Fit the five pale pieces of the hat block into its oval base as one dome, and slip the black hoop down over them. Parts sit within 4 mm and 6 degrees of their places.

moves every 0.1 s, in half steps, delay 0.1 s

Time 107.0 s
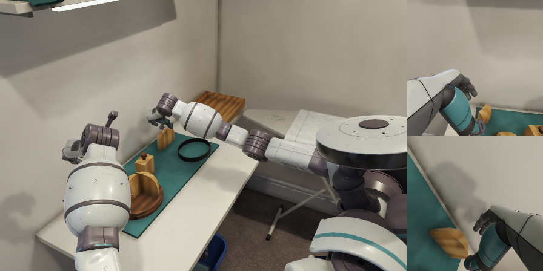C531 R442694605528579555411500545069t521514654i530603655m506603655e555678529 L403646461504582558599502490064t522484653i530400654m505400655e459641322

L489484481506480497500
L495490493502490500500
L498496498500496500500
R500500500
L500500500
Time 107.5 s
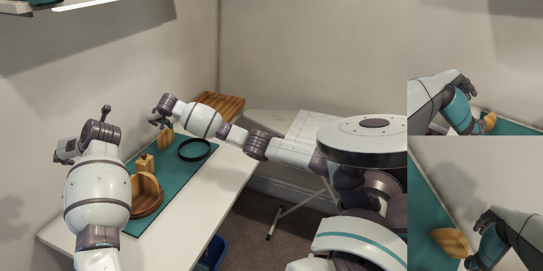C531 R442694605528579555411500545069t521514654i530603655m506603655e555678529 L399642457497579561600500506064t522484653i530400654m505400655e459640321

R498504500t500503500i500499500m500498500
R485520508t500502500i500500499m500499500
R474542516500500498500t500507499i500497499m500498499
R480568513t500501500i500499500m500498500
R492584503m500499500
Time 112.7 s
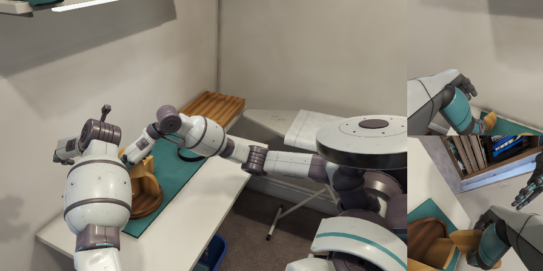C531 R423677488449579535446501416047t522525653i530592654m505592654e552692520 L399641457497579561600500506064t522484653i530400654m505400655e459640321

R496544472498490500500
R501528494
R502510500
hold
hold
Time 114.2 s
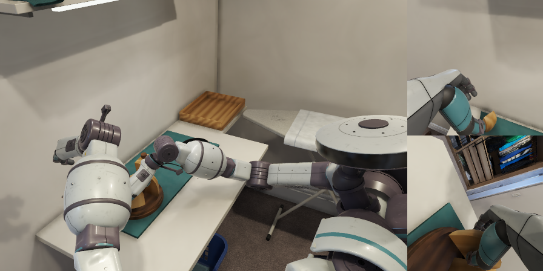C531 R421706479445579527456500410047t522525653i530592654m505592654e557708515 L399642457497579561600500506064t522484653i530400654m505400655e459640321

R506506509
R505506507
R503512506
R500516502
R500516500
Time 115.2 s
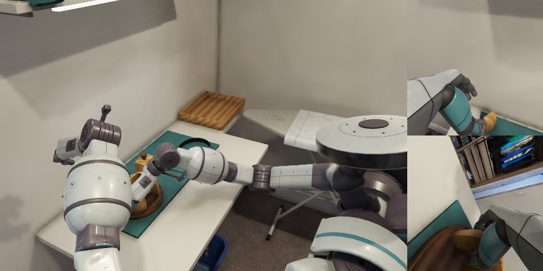C531 R422714480445579527456501410047t522524653i530592654m505592654e560712515 L399642457497579561600500506064t522484653i530400654m505400655e459640321

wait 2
Rt500515498i499490499m501495499 Lt500503500i500497500m500497500
R500500498t500501500i500501500m500500501
Rt500499500m500501500
Lt500501500
Ri500501500m500501500
R498498500t500500499m500502500 L500502502
R500490500t500496500i500505500m500505500 L494516515494496501500
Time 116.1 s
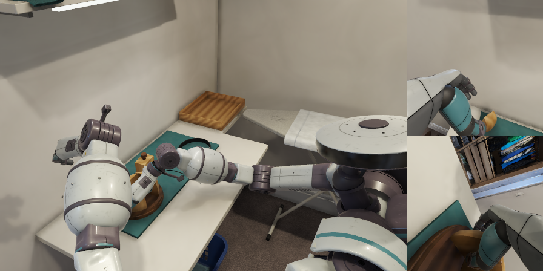C531 R422714480445579527456500410052t522521653i530593654m505593654e560712515 L399642457497579561600500506069t522487653i530397654m505397655e459640321

R500480500t500492500i500508500m500508500 L489534530486494502500
R500458502t500490500i500508500m500507500 L481554549476490504500e487486569
R503434506t500494500 L475570563470486505500
R508410513t500499500 L474576569468484505500
R516404522 L474578569468482503500
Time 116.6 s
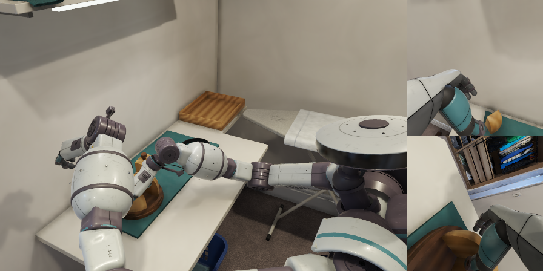C531 R422705480445579527456500410069t522512653i530602655m505602654e558707516 L395653465491587548599503512070t521487653i530397654m505397655e456638335

R527404540 L472576569468482503500e498490626
R538418559 L472578569468484503500
R548442575 L474578569466484503500
R556466586 L476580569466484503500
R559490592 L474584567468484501500e532514649
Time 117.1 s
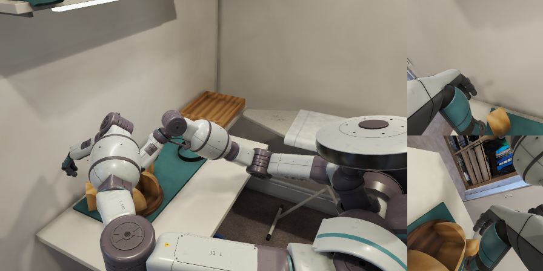C531 R430682492445579527456501410069t522513653i530602655m505602654e560697525 L388674482485597519596510525070t521487653i530397654m505397655e456638368

R559504594 L475584559470484501500e541518645
R559514594 L484568541476488502500
R559514592502500500500 L491550522486492502500
R560516588 L495524507
R560514588 L498508500498500502500
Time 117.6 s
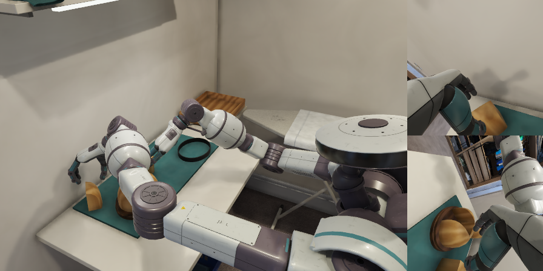C531 R446683518445579527456501410069t522513653i530602655m505602654e577699536 L383694494485599495593516533070t522487653i530397654m505397655e465643400

R561520590 L500500498
R559522594
R557528592
R554534585
R540538563
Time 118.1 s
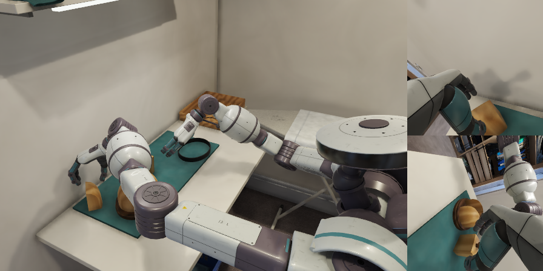C531 R462689542445579528456501410069t522513653i530602655m505602654e595700543 L383695494484599494593517532070t522487653i530397654m505397655e465644400

R524534537
R508520515
R501508504
hold
hold
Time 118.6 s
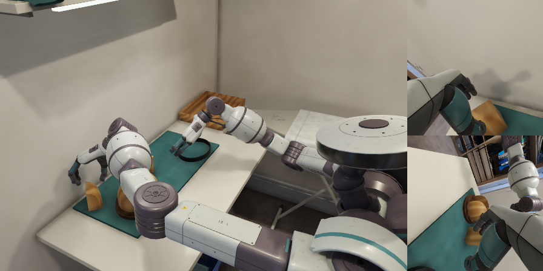C531 R468695551445579527456501410069t522513653i530602655m505602654e602702544 L383695494484599494593517532070t522487653i530397654m505397655e465644400

L500528502t500498500i500502500m500502500
L499556504m500501500
L498578502t500491500i500506500m500503500e501536506
L498576500502498500500t500498500i500502500e501532504
L498568500t500494500i500504500m500503500
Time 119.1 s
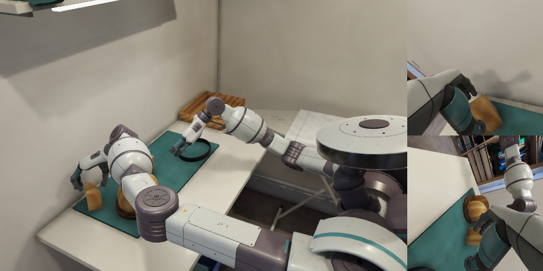C531 R468695551445579528456501410069t522513653i530602655m505602654e602703544 L383704495484599494593517532065t522485653i530400654m505399655e466649401

L500550500500500500500t500502500i500499500m500501500
L502536500
L500522500
L500512500
hold
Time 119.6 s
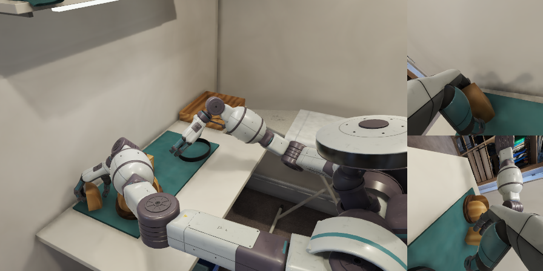C531 R468695551445579528456501410069t522513653i530602655m505602654e602702544 L383717494484599494593517533062t522483653i530401654m506401655e466656402

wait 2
Lt500496500i500503500m500504500
Lt500493500i500507500m500507500
Lt500490500i500510500m500510500
Lt500491500i500506500m500501500
Lt500494499i500502500m500501499
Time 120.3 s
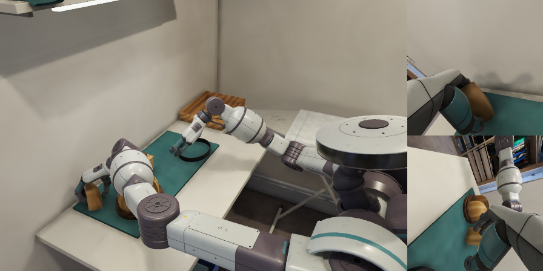C531 R468695551445579528456501410069t522513653i530602655m505602654e602703544 L383718494484599494593517533052t522478654i530406655m505406655e466656402

Lt501483496i500508498m500504498
Lt502473493i500516496m501510497
Li500517497
L500494500t502472493i499520496m501513497
L500488500
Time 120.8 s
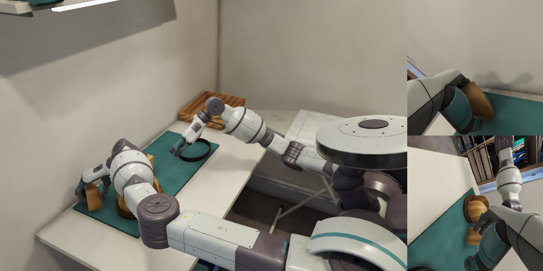C531 R468695551445579528456501410069t522513653i530602655m505602654e602703544 L383718494485599494593517533048t522475653i530407654m506406654e466656402

L502472500
L504454499t502471493i500518496m500511497
L510434500500506500500e491462479
L518418499500518500500e481452456
L534410495500528500500e473450433
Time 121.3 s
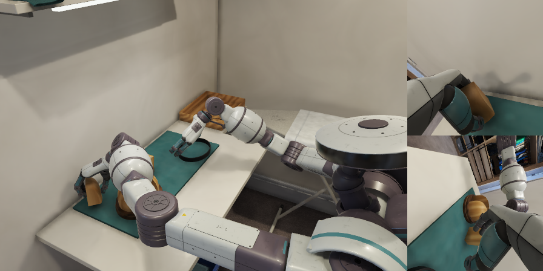C531 R468696551445579528456501410069t522513653i530602655m505602654e602703544 L384709495484599495593517531048t522476653i530408654m506407654e465651400

L550412494500534500500e473456421
L568424495500536498500e477460421
L582436495500536498500e480468426
L592452496500536498500e484476426
L601468496500536498500e487484433
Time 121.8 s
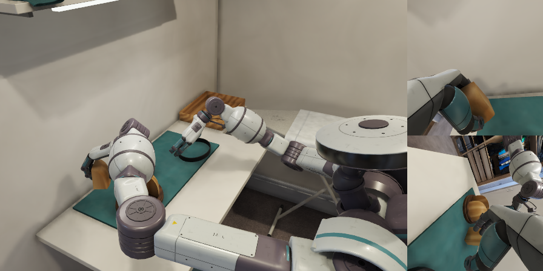C531 R468695551445579528456501410069t522513653i530602655m505602654e602703544 L398688494482598500598518503048t522476653i530408654m506407654e459640381

R500498500 L603476496500536498500e490486439
L605484496500538498500e492494449
L607492495499538496500e494496448
L607498495499536496500e495500456
L590510496500530498500e497506466
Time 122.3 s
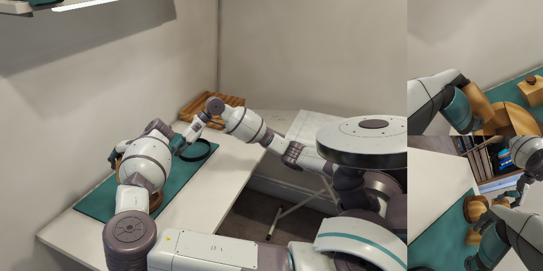C531 R468695551445579528456501410069t522513653i530602655m505602654e602702544 L426681493483598505593518469048t522476653i530408654m506407654e456637365

L561524499500520498500
L531520501500512498500
L512518500
hold
L500498500500500498500
